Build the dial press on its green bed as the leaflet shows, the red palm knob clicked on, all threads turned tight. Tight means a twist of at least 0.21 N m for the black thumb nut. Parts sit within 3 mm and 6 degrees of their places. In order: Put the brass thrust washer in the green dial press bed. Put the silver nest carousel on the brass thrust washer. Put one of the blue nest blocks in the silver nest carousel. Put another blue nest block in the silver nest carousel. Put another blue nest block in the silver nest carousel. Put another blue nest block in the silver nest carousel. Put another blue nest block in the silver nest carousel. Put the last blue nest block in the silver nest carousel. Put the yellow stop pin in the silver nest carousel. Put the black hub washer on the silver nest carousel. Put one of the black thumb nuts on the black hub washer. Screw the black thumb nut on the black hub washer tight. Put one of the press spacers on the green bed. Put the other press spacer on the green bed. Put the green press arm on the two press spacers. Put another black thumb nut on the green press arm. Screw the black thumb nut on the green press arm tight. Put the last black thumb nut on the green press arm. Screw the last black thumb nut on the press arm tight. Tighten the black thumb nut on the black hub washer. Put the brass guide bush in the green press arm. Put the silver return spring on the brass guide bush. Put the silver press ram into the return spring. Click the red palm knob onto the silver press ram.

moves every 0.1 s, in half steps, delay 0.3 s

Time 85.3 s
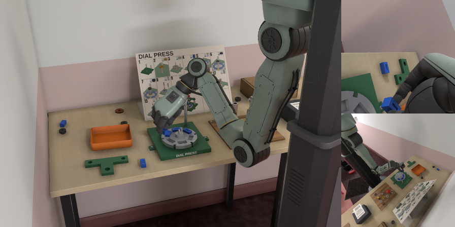C527 R495675556472592526432500427004t520539648i522571650m508554576r487552567e569670507

R508508499500502500500
hold
hold
R500502496500500498500
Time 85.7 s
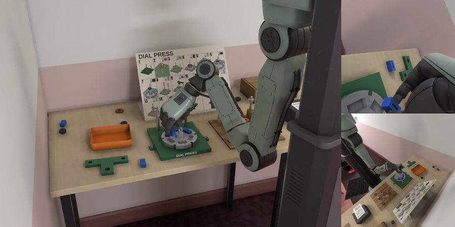C527 R501677556474593527428500430004t520539648i522571650m508554576r487552567e573671503

hold
hold
R500500498
hold
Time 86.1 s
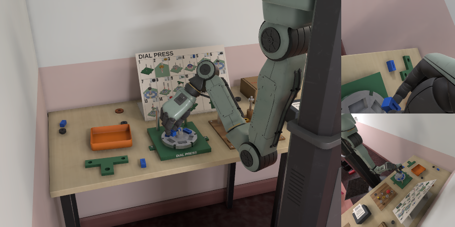C527 R501677556474593527428500431004t520539648i522571650m508554576r487552567e574671502

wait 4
R502504496
hold
hold
hold
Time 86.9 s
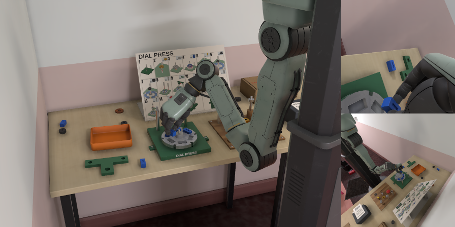C527 R501677556475593527428500431004t520539648i522571650m508554576r487552567e573671502

R498514498500502502500
R498526498498504502500
R500528496
R500524496
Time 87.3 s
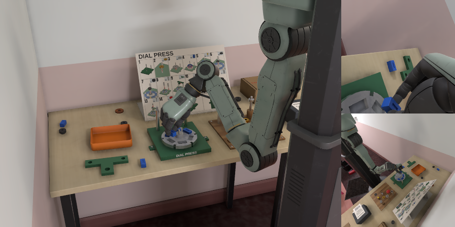C527 R501677556475593527428500431004t520539648i522571650m508554576r487552567e574671502

R500516498
R500508498
R500506498
R500508496
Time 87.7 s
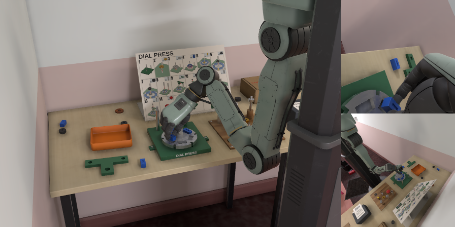C527 R500683556474593527427499432004t520539648i522571650m508554576r487552567e576671499

R500508496
R500506498
hold
hold
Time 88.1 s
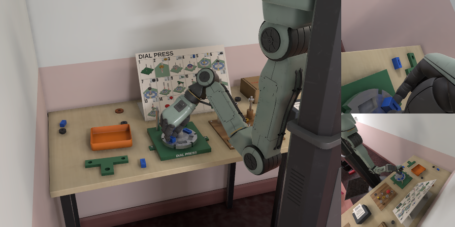C527 R500684556474593527427499432004t520539648i522571650m508554576r487552567e576671498

Rt502511497i501490497
Rt501504499i500497499
Rt500499500i500501500
hold
Rt500499500i500501500
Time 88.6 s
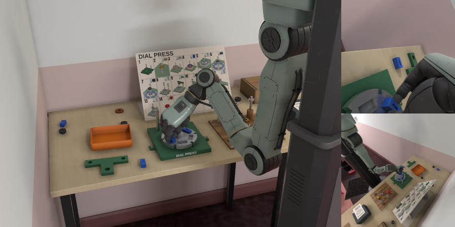C527 R500684556474593527427499432004t520539648i522570650m508554576r487552567e576671498

Ri500501500
Rt501498500i500503500
Rt501497500
Ri500503500
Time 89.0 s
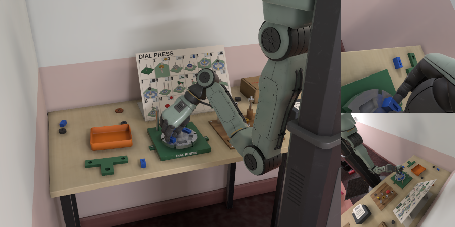C527 R500684556474593527427499432006t520537648i522572650m508554576r487552567e576672498

Rt501497500
Ri500503500
R502504498t500497501
Rt500496501
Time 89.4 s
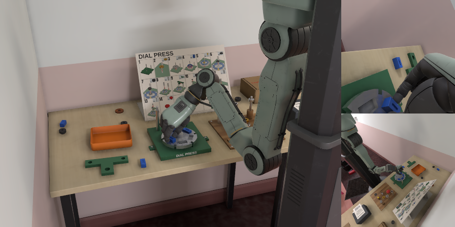C527 R500684556474593527427499432008t520537648i522573649m508554576r487552567e576672498

Rt500499501i499502501m500499514r500496512
Rt501507499i500494499m500498511r500496510
R500502498t501511497i501490497m500500503r500499506
R500488496t500507498i500494498m500500501r500500501
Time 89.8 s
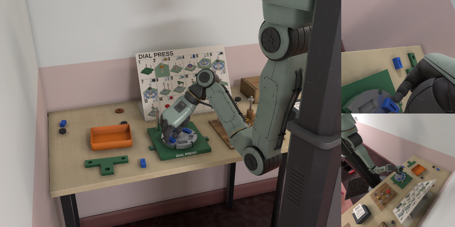C527 R500684556474593527427499432009t520536648i522575649m508554576r487552568e576672498

R499472494500502500500t500498500i499503500m500500503r500500502
R491462489496508496500t499492502i498509502m500500503r500499503
R483462482493516493500t499490502i498510502m500500503r500500503
R469472469489522491500i499506501
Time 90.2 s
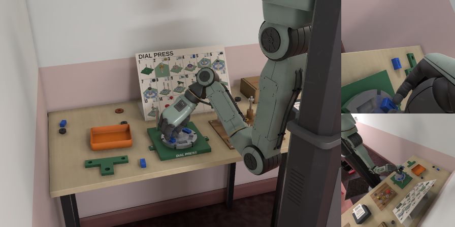C527 R500682556474593527427499432000t520542647i522569648m508552585r487549577e576671499

R454482454485526489500
R447492445483528488500
R447500443483530490500
R447506445481530492500
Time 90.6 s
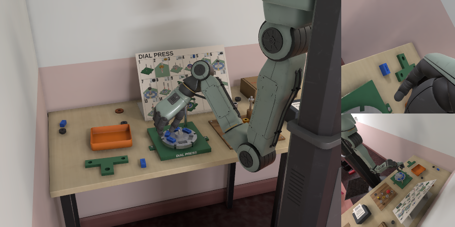C527 R495675551484596523418500443014t519533649i520580650m508552589r487548580e572671502

R447510445480530494500
R452514450482526494500
R460516456484522497500
R473516469488518499500
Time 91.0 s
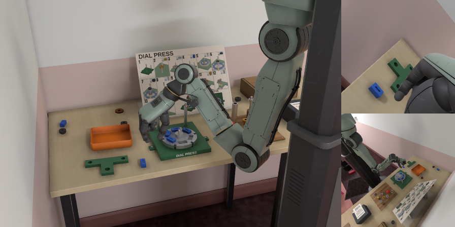C527 R483675539496599511407500464015t519532649i520580650m508552589r487549580e567670502

R484516480492512499500
R493510489496506500500
hold
hold
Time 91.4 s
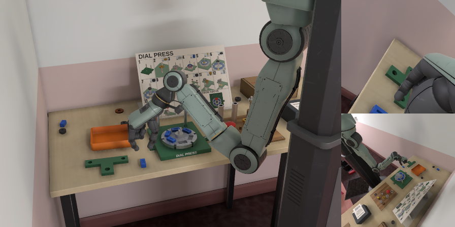C527 R475678530500600501402500479015t519532649i520580650m508552589r487549580e565670500

R500520498
R500540498
R502550498
R500554498500500502500
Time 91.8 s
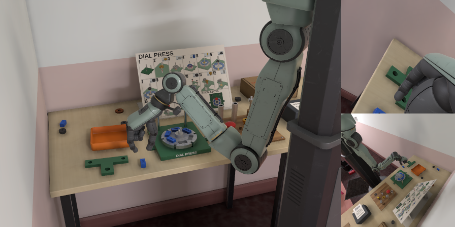C527 R475679530500600500402500481015t519532649i520580650m508552589r487549580e565670500

R500544498
R502530498
R502516498
R500506498
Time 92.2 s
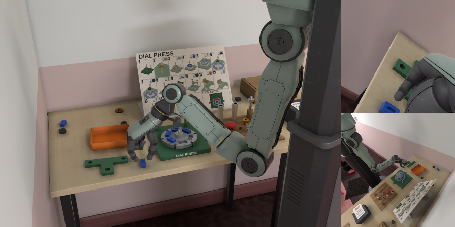C527 R475690530500600500402500480015t519532649i520580650m508552589r487549580e570671497

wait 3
Rt500502500i500499500
Rt500506500i500496500
R500500496
Rt500505500i500496500
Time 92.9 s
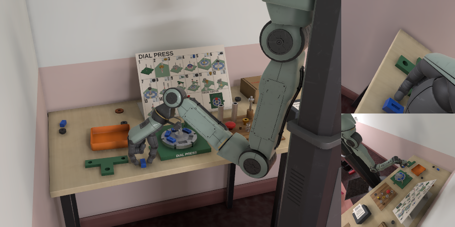C527 R475693530500600500402500480015t519532649i520580650m508552589r487549580e572671496

Rt500504500i500495500
R500502498t500504500
Rt500504500i500495500
Rt501503499i501497499r500500499
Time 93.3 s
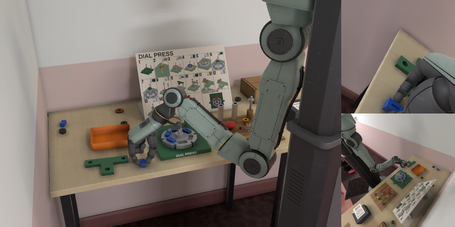C527 R475693530500600500402500481006t519538649i521576650m508552589r487549580e572671496

Rt501509497i501491497m500500497r500500497
Rt502514495i503486495m500500496r500500496
R500500496t501514495i502486495
R500486496t501515495i502485495m500500496r500500497
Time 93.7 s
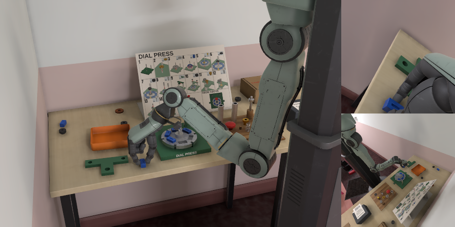C527 R475693530500600500402500480004t519540649i521574650m508552589r487549580e572671496

R502468498m500500496r500500497
R510452503500506500500t502515496i502486496m500500496r500500497
R519444512500512500500m500500496r500500497
R542446528500516500500m500500496r500501497
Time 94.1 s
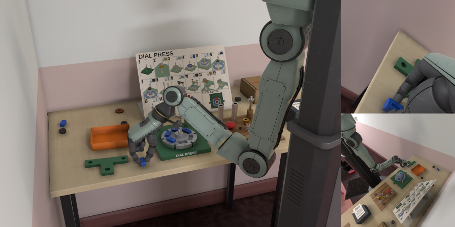C527 R475690530499600500402499481002t519541648i521572650m508552584r487549575e571671496

R562454544500520500500
R578466553500522498500m500501497r500501497
R583480558500520498500
R587490562500520498500
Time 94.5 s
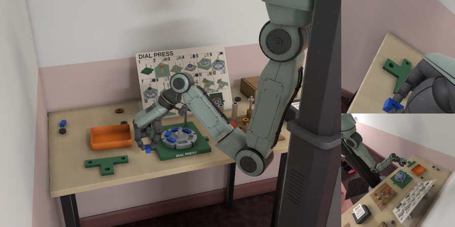C527 R482678535499600500400499491002t519541648i521573650m509552579r487549571e570671498

R587496562500522498500t503514496m500501499r500501498
R583502558500520498500
R576508553500518498500
R562512544500516498500
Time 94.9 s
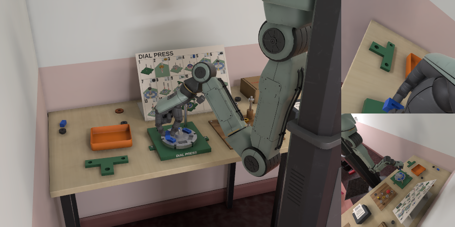C527 R500673548498600500400499507003t519541648i521573650m509553577r487550569e575672497

R549516534502512498500
R534518523502508498500
R521518512500506498500
R510512503
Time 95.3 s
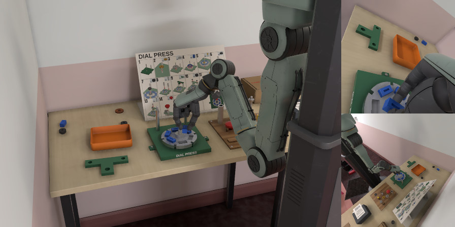C527 R516674559498600499402498520003t520541648i521573650m509554576r487551567e579672495

hold
R500502498502500498500
hold
hold
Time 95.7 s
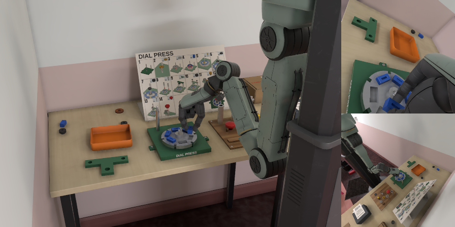C527 R520677562499600499403499524003t520541648i521573650m509554576r487551567e580672493

R502514498502504500500
R502528496502506500500
R503530494
R500522496
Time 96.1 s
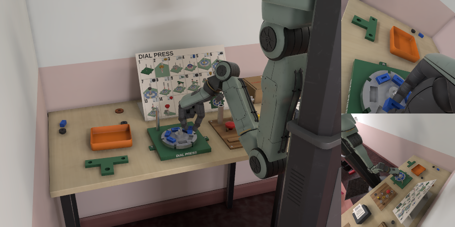C527 R520677562499600500403499524003t520541648i521573650m509554576r487551567e580672493

R500516498
R500512498
R502510498
R502508498
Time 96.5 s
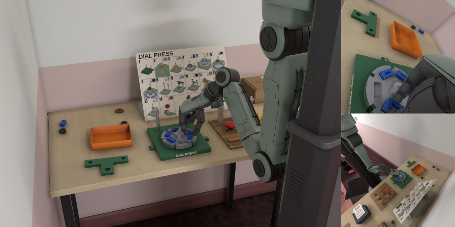C527 R520683562500600501403499526003t520541648i521573650m509554576r487551567e582672489

R500506498
hold
hold
Rt501511497i502489497r500501500
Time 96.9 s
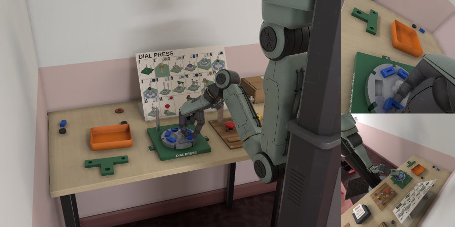C527 R520684562499600501403499526003t520541648i521573650m509554576r487551567e582672488

Rt500504499i500496499r500501500
Rt500499500i500501500r500499500
Rr500499500
Rt500499500i500501500
Ri500501500
Rt500497500i499503500
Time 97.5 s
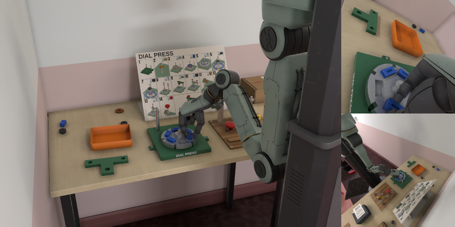C527 R520684562499600501403499526005t519540649i521574650m509554576r487551567e582672488

Rt500496500i499504500
Ri499504500
Rt501497500i500504500
Rt501500500i499505500
hold
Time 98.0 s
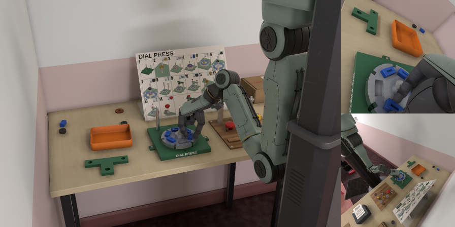C527 R520684562500600501403499526008t519537649i521575650m509554576r487551567e582672488

Rt500501500
Ri499505501
Ri499506501
R500500498t500497500i499508501m500500502r500499503
R500490498t500493500i498513501m500498508r500499506
R500478498500502502500t500490500i498517500m500499505r500498509
R498458500496508502500t500491500i498518500m499499508
R494442501494514501500i499515500m499500507r500499506
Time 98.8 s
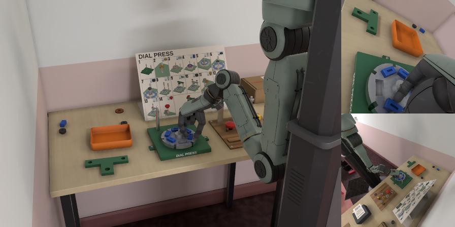C527 R520684562500600501403499526011t520535649i521577649m509554576r487550568e582672487

R476436504490520503500i500501500
R455442506488524505500i501493500m500500503
R433454510488528505500i501491500
R417468513485530507500m500500501r500500501
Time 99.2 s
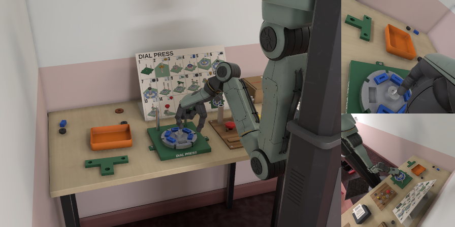C527 R519675562498600499405499532030t520525649i518597650m508552586r487548577e580672493

R406482514487530509500
R404492516487530509500
R406500514489530511500i500499500
R406506514491530511500
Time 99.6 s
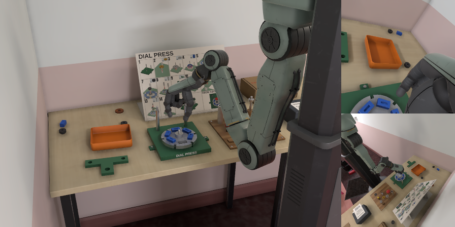C527 R505664564493599489414500551028t520524649i520590650m508552589r487548579e571670506

R406514514491532513500
R406518514491532513500
R408522514491530513500
R410526514493530515500
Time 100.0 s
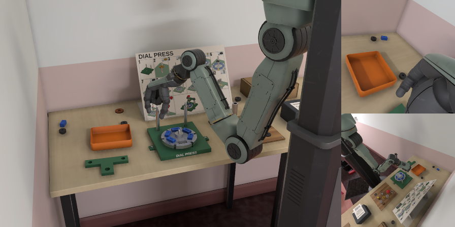C527 R483663568483597482428500569028t520524649i520589650m508552589r487548580e562668511

R415528513495530516500
R421530509495528514500
R433530508497524512500
R449530506497520510500
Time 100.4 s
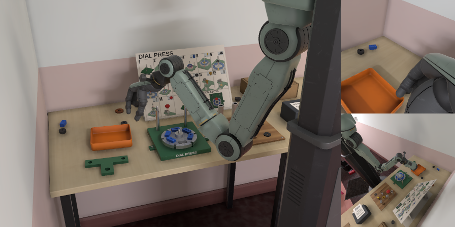C527 R462667572470593480446500584027t520524649i520589650m508552589r487548580e554666512

R466528503499516508500
R480524502499512506500
R492514499
hold
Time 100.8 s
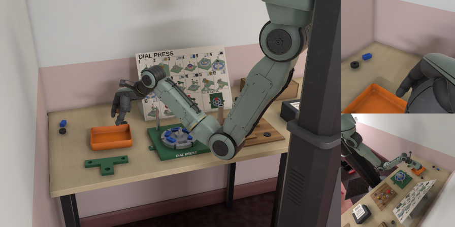C527 R446673575459589483463501593027t520524649i520589650m508552589r487548580e549664511

hold
R500502498
R500502498
B504500500
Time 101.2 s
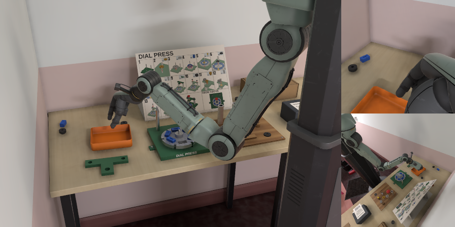C527 R443676575456588485468500595027t520524649i520589650m508552589r487548580e549664511

B514500500
B528500500
B539500500
B545500500
B544500500
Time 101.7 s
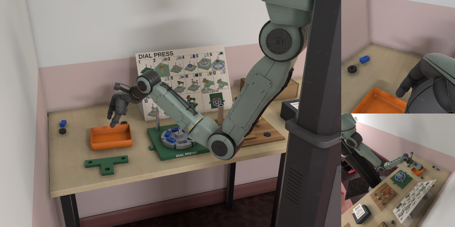C527 R441676577455588485468499595027t520524649i520589650m508552589r487548580e547664513

B537500500
B524500500
hold
hold
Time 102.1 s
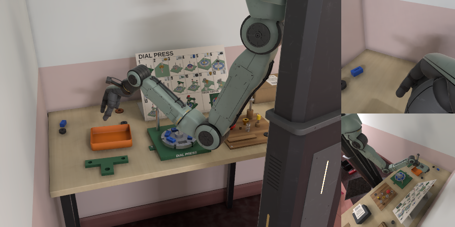C527 R431677594456588485468500595027t520524649i520589650m508552589r487548580e538664529

hold
hold
hold
hold
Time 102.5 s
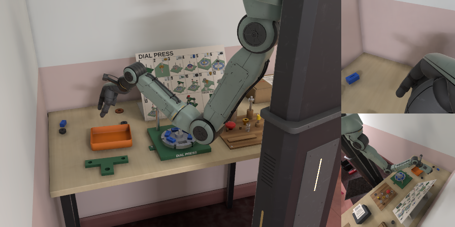C527 R428677599456588485468500595027t520524649i520589650m508552589r487548580e533663536

hold
hold
hold
hold
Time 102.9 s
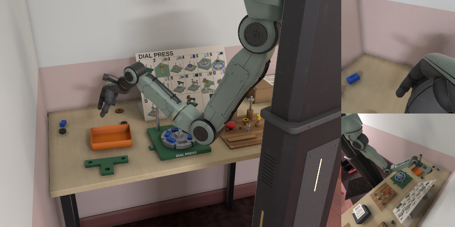C527 R429676598456588485468500595027t520524649i520589650m508552589r487548580e533663536

R488502503500504502500
R471504506498510504500
R455506506497516508500
R443506507497522512500
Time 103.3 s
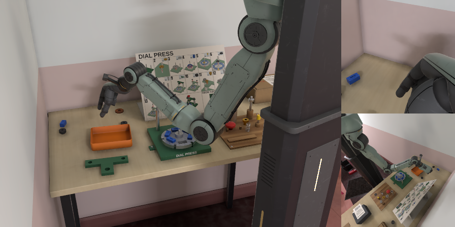C527 R428676598456588485468500595027t520524649i520589650m508552589r487548580e533663536

R433508508497524512500
R427510512499526512500
R427512510499528514500
R433512506501526514500
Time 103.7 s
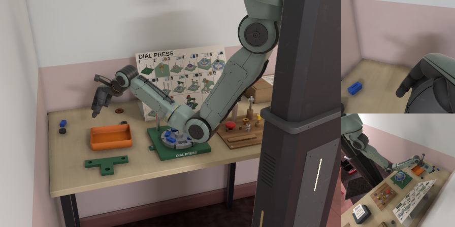C527 R419677600449585489479500598027t520524649i520589650m508552589r487548580e527661537

R445512507501520510500
R457512506501516508500
R470512503501514508500
R482512502499510506500
